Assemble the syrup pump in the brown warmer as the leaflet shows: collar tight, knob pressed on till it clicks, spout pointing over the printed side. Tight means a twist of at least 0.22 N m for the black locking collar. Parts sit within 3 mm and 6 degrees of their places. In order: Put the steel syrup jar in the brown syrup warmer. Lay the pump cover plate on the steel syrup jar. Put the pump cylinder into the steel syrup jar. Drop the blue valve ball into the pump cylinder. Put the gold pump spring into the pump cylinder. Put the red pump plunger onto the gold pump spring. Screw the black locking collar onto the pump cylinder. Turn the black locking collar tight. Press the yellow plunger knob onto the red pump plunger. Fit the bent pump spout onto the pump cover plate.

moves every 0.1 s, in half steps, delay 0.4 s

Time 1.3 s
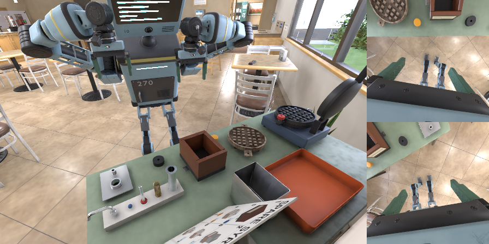C532 R432548418500600500403500477110e359514426 L511560437500600499403500477110e577519478

hold
R500494502e507518484 L500494500e502514489
R500478502e519542462 L500478500e503526475
R500462500e528544456 L500462500e500524469
R500454498e525518471 L500454500498500498500e495512473
R500456500498500500500e513484491 L500454500e491504477
R500464500e503468504 L500464502e490506480
R500480500502500500500e501478504 L500482500502500500500e492516481
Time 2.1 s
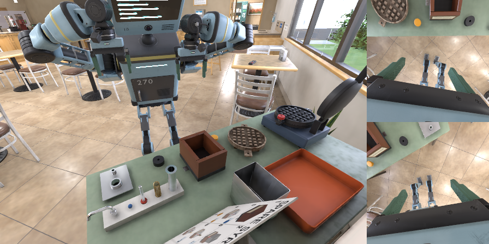C532 R432544418500600500403500476110e361518422 L511556437500600499403500477110e577521475

R500498498 L500498498e493522483
L500502498502500500500e496516493
hold
hold
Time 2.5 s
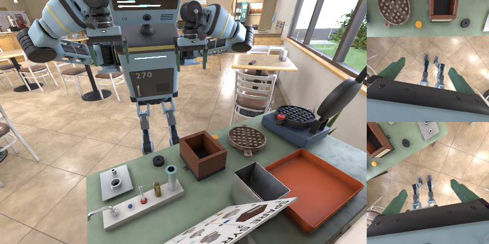C532 R432535418500600499403500477110e364517419 L511548437500600498403500477110e575523470

R500500500
B501501502
B505505508
B512511518
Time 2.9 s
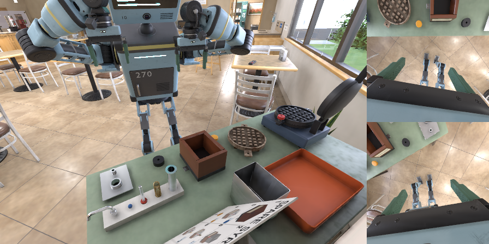C532 R432536418500600500403501477110e364516419 L511548437500600499403500477110e574526468

R505500497500500502500 B518518528
B524523536
R506500499 B528528544
B531532550
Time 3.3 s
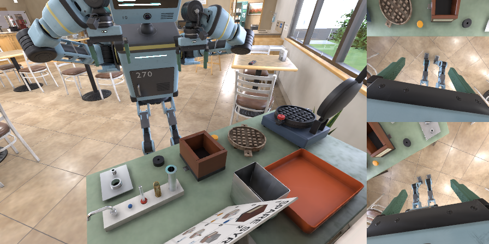C532 R435536417501600500403501475110e366516418 L514547437501600499403501475110e576526469

B534535554
B536537556
B536537558
B535536557
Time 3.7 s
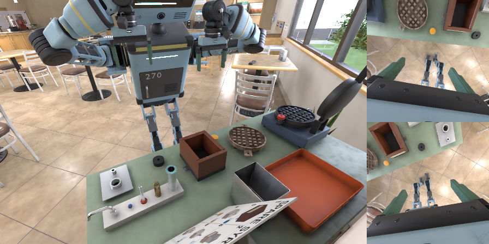C532 R461536408500600500407500464110e389516403 L537548437501600499407501464110e593526475

B533534554
B531531549
B527528542
B522523535
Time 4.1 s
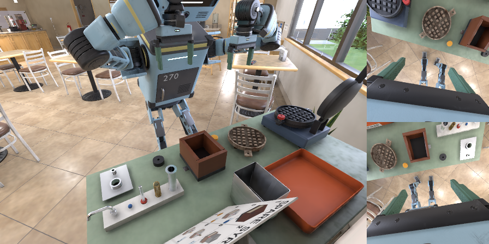C532 R501536401500600500414500448110e430516384 L571548443501600499414500449110e618526490

B517517527
B511510517
B505504507
hold
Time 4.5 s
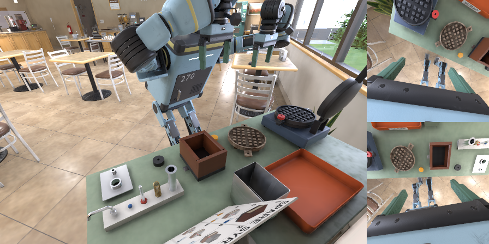C532 R535536400499600500423500437110e469516373 L598548452501600499422500437110e639526506

hold
hold
hold
hold
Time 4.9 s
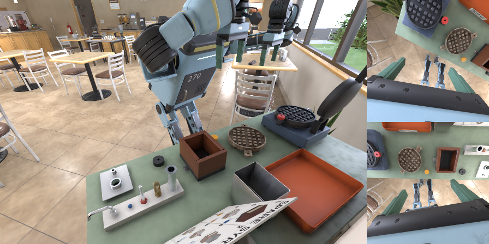C532 R545536401499600500425500433110e484516371 L605548456501600499425500434110e646526513

hold
hold
R502512481500502500500e485498499
R508526458500504500500e475496499
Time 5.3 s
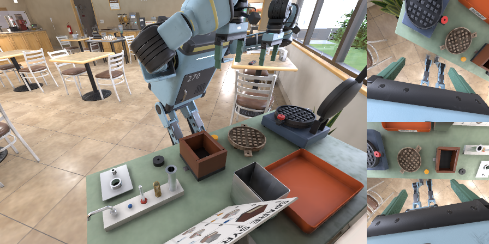C532 R544536402500600500425500433110e483516371 L605548456501600500425500434110e645526513

R513540432500506500500e465494499
R516550417500508500500e465490501
R516554409500510500500e472490502
R516558407500510498500e487508496
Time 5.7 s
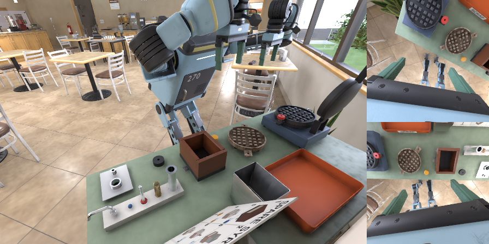C532 R544538399500600500425500434110e482516370 L605548456501600499425500434110e645526513

R516560407498510498500e498524492
R516562407498508500500
R518562407500508500500
R518564409500510498500
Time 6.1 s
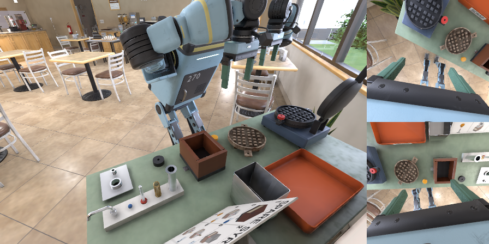C532 R548548381499600501421500439110e476514370 L605548456501600499425500434110e645526513

R517566411498510498500
R517566413498508498500
R518570415500508500500
R516574417500508500500
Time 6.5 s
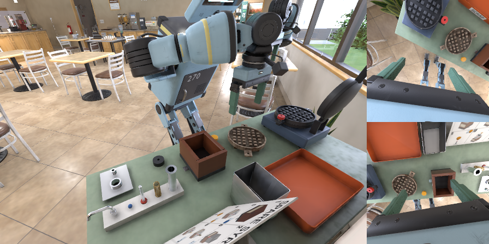C532 R553564358500600501416500445110e478522368 L605548456501600499425500434110e645526513

R515578424498508498500
R513580434498506498500
R509570455500504500500
R505552476
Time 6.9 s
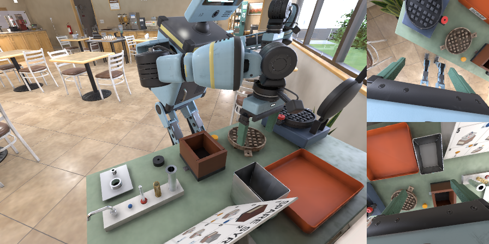C532 R556577342500600501413500450110e483528368 L605548456501600499425500434110e645526513

R504528491498502498500
hold
hold
hold
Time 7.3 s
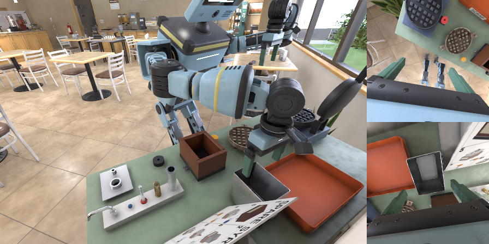C532 R558592330500600501412500453110e492536369 L605548455501600500425500434110e645526513

R500520500
R498542500
R498554500500500502500
R500554498
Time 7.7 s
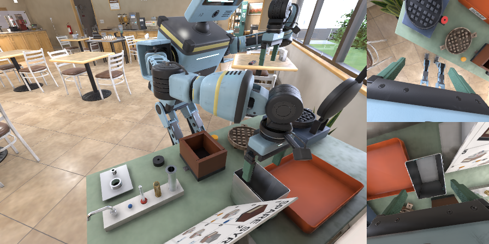C532 R558594329500600500411500454110e492538369 L605548456501600499425500434110e645526513

R500550500
R500538500
R500520500
hold
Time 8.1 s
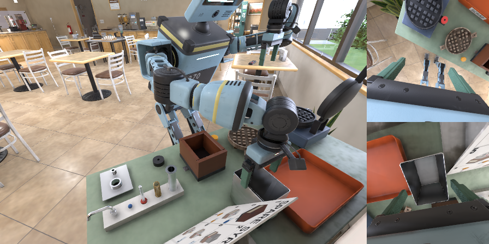C532 R558603329500600500411500454110e492541369 L605548456501600500425500434110e645526513

hold
R500500500500500500460
R498500500500500500460
R500500500500500500460
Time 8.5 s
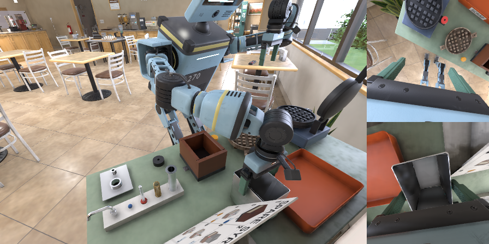C532 R558610329500600500411500454110e493545369 L605548456501600500425500434110e645526513

R500500502500500500490
R500500500500500500490
R500500500500500500490
hold
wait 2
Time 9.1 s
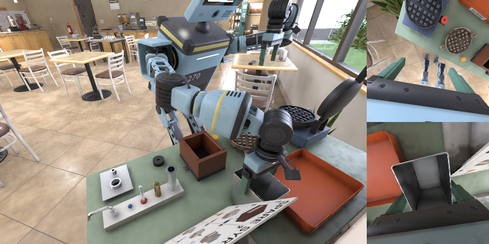C532 R558610329500600500411500454098e493545369 L605548456501600500425500434110e645526513

hold
R500478502
R497450505
R492418512
R482398524
R469398541
R456412556
R447432570
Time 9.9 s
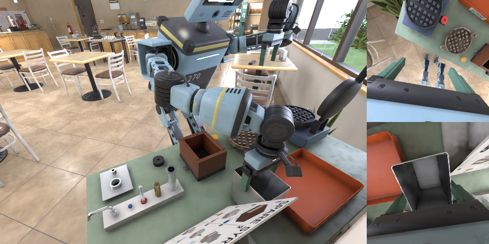C532 R558605329500600500411500454098e492543369 L605548455501600500425500434110e645526513

R440448579e414474501
R437462584
R434472587
R432482589
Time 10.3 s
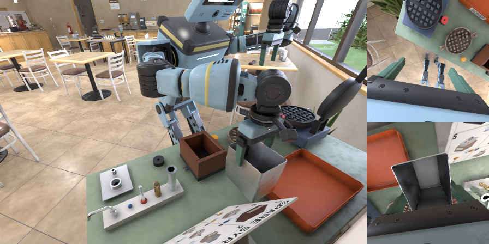C532 R550583339500600500411500454098e476533366 L605548456501600500425500434110e645526513

R432486589
R435494591
R438500586e438500516
R452512565e452502514
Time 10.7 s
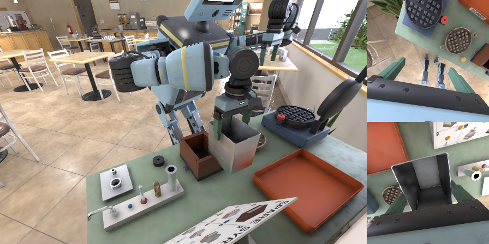C532 R538577355500600500411500454098e462530367 L605548456501600500425500434110e645526513

R469520539e469508510
R487514519e486504503
hold
hold
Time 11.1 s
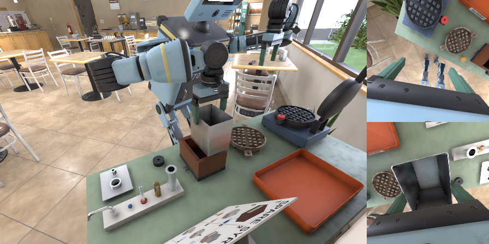C532 R523575374500600500411500454098e447531370 L605548456501600500425500434110e645526513

R500498500
R498500500
R500510500
R500522500
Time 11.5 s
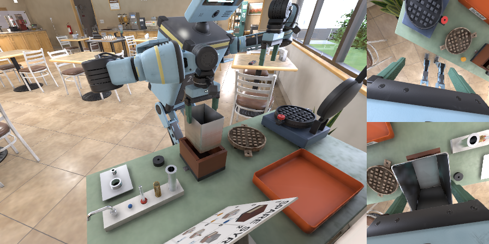C532 R519578379500600500411500454098e443532371 L605548455501600500425500434110e645526513

R500528500
R500530502
R500538502
R498548502
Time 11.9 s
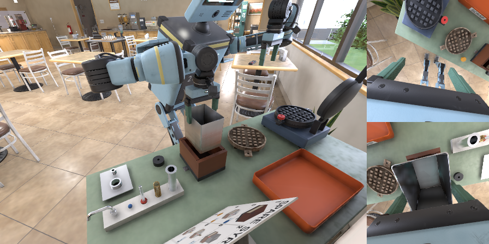C532 R519580379500600500411500454098e443532371 L605548456501600500425500434110e645526513

R500558500
R500562500
R500552500
R500536500
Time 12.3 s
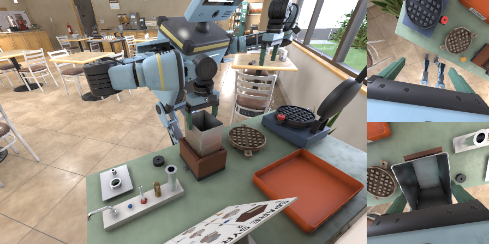C532 R519587380500600500411500454098e443535371 L605548456501600500425500434110e645526513

R500526500
R498518500
R500508502
hold
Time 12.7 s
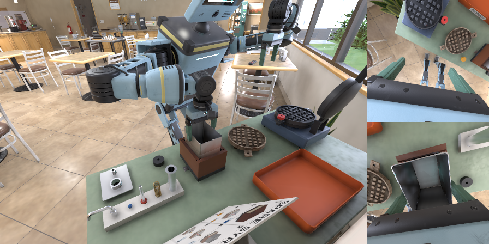C532 R519600380500600501411500454098e443540371 L605548455501600500425500434110e645526513

R500498500
hold
hold
hold
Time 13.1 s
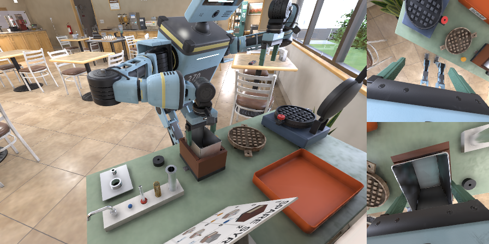C532 R519605380500600501411500454098e443542371 L605548456501600500425500434110e645526513

R500500500500500500512
hold
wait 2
R500492500e500490500
R500476500
